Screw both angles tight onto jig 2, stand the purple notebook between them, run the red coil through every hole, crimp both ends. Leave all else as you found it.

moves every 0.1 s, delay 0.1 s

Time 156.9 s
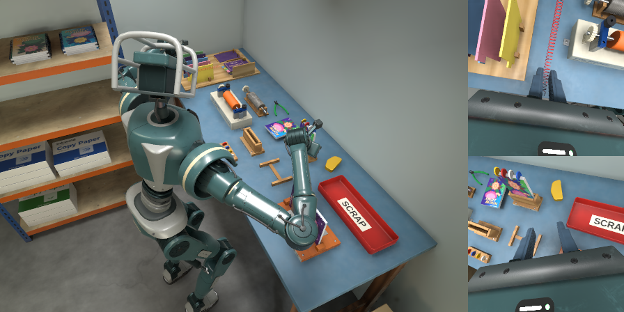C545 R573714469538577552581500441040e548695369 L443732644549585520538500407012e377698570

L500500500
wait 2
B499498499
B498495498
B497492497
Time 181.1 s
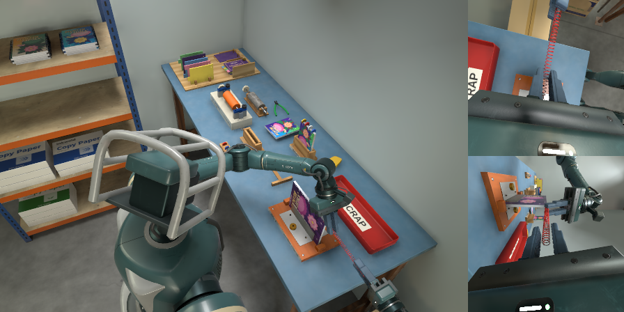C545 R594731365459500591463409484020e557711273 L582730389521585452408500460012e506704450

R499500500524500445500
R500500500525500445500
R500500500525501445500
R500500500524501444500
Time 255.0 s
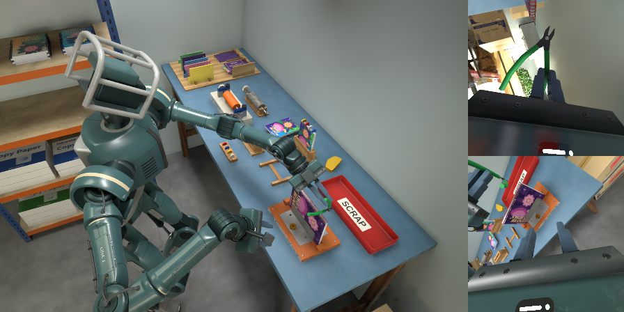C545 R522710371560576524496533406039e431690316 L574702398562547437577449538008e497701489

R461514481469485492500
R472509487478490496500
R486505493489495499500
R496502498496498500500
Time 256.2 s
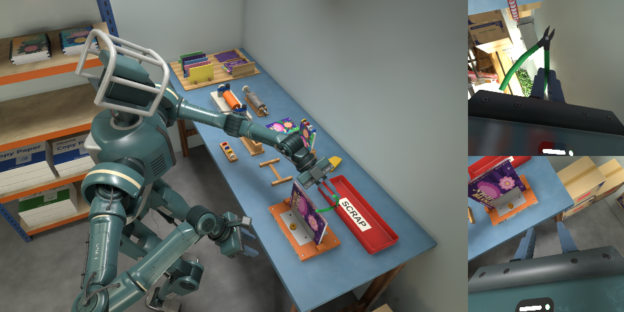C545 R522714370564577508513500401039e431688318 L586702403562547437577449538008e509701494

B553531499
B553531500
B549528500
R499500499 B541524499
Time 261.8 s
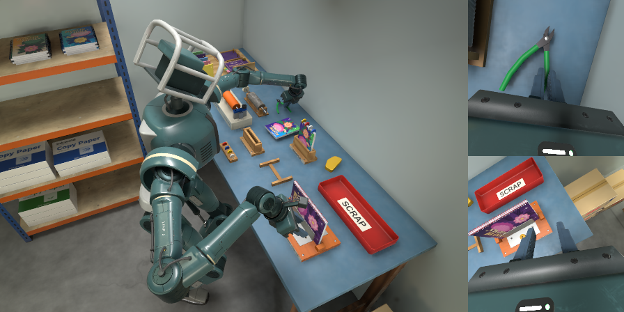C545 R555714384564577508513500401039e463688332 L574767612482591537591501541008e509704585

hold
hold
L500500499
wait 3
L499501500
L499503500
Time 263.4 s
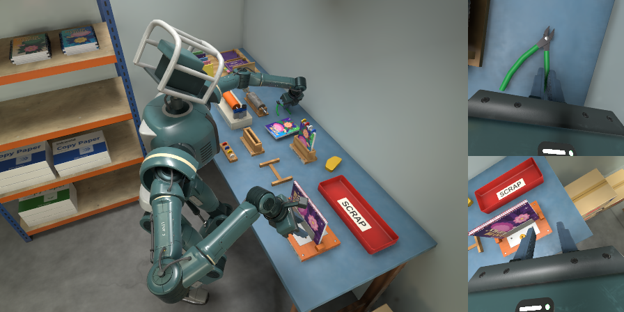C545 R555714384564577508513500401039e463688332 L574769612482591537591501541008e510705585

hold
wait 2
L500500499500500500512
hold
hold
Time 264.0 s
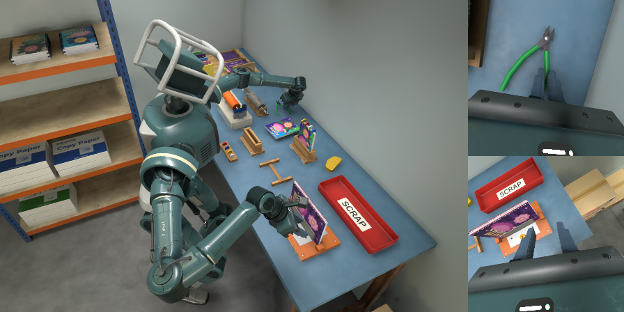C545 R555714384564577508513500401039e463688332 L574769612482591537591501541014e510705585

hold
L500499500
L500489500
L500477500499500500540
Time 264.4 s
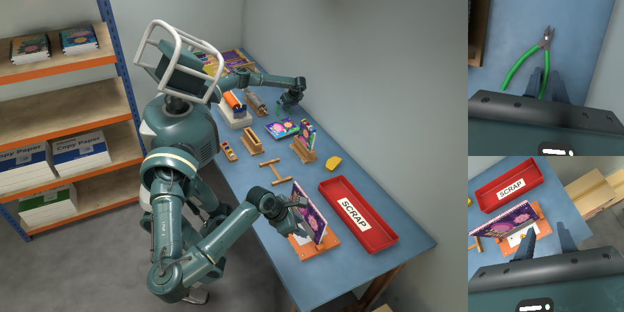C545 R555714384564577508513500401039e463688332 L574769612482591537591501541020e509705585

L500464500498504500500
L501456500496510500500
L502448499493517500500
L502443499492522499500
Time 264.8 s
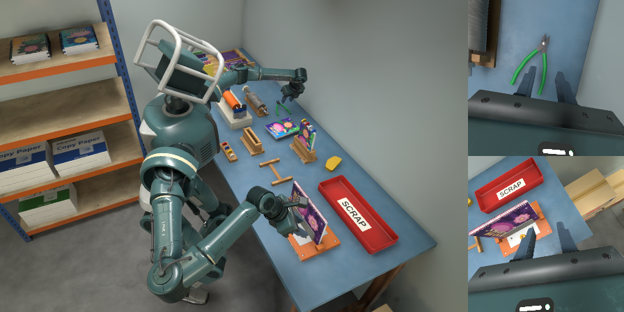C545 R555714384564577508513500401039e463688332 L574753611486593534595503531046e506698589

L502441499492524499500
L501441498492525498500
L502441498493526498500
L502441497494526497500
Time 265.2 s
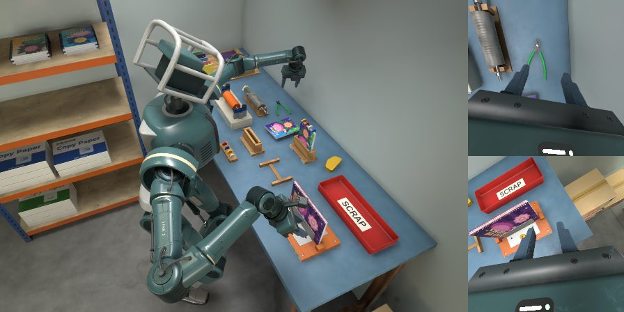C545 R555714384564577508513500401039e463688332 L575728611499597526600502496060e502691592

L502443489494528497500
L501447479495529496500
L500459464496532494500
L499473450497534493500
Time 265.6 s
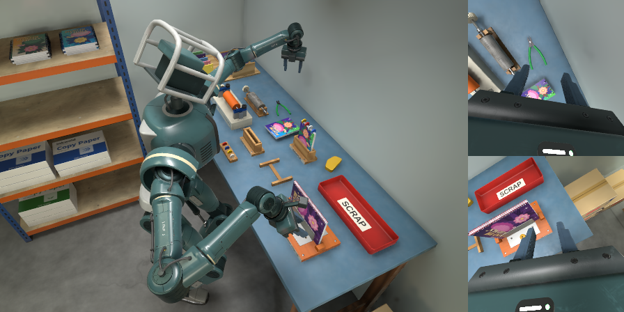C545 R555714384564577508513500401039e463688332 L576705604513598516590495456060e502686592

L499487442498531493500
L499496439499528493500
L499501437500526492500
L498501437500525492500
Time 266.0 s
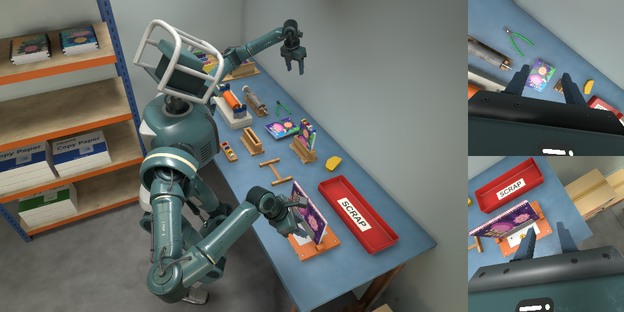C545 R555714384564577508513500401039e463688332 L575699580528596505561486422060e497686594

L498501437501525492500
L498501437502525491500
L498500437502524490500e509501496
L498500437503524490500e513502494
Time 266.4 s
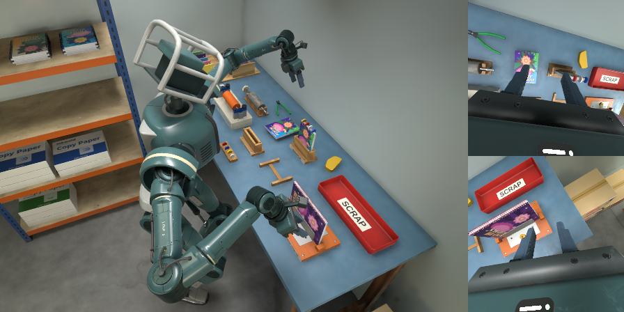C545 R555714384564577508513500401039e463688332 L574699554540592495527483405060e499688593

L499501438504526488500
L499504439506528486500
L499517448507527485500
L499531460506524486500
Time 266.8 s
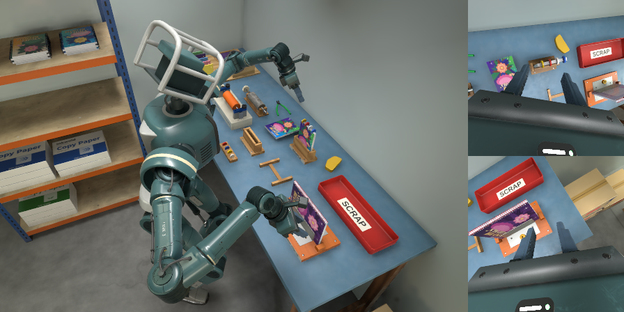C545 R555714384564577508513500401039e463688332 L573700528552584484487489401060e505690591

L500535478505518489500
L501530492504512492500
L501518499502507495500
L500507500
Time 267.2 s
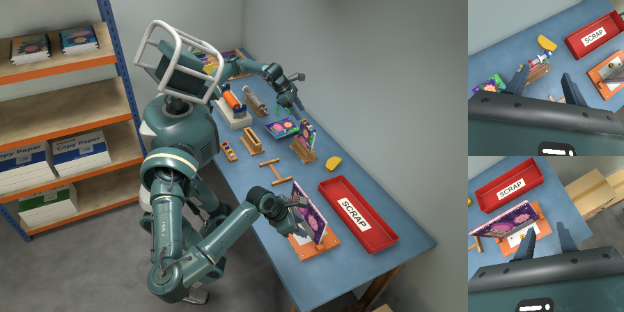C545 R555714384564577508513500401039e463688332 L573713520559577476463500407060e499693593

hold
hold
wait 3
L501500501
hold
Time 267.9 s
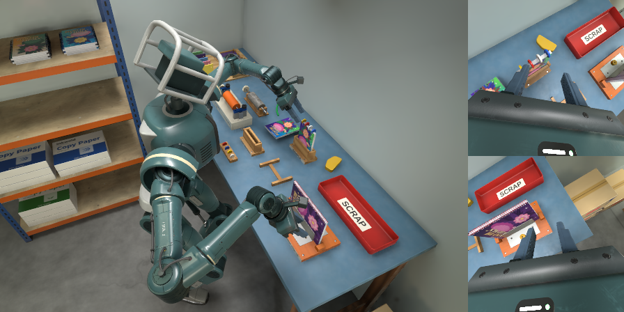C545 R555714384564577508513500401039e463688332 L573714520559577475462500408060e499693593

hold
hold
hold
hold
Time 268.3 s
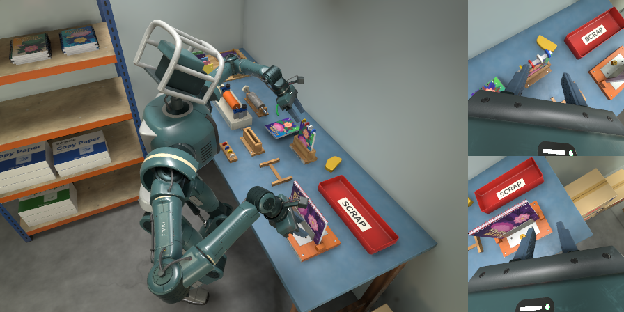C545 R555714384564577508513500401039e463688332 L573714520559577475462500408060e499693593

hold
hold
hold
hold
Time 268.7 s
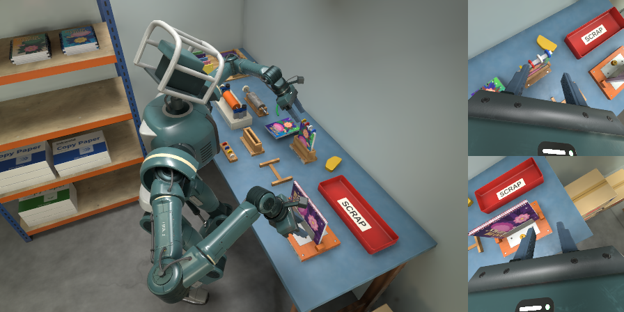C545 R555714384564577508513500401039e463688332 L573714520559577475462500408060e499693593

done
